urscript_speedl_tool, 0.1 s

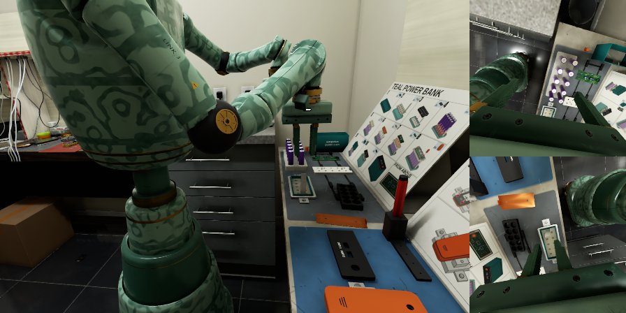R 164 203 590, 1 100 1, -99 1 14, 26. L 152 157 893, 1 100 0, 99 -1 -12, 110. Base. Camera 338, -2 33 94, 100 6 0

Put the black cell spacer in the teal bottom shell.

speedl(in_tool([0.000, 0.000, 0.000, 0.00, 0.00, 0.00]), a=5) # right
rq_move(195) # right
speedl(in_tool([0.000, 0.000, 0.000, 0.00, 0.00, 0.00]), a=5) # left
rq_move(0) # left
set_base([0.033, 0.000, -0.01])
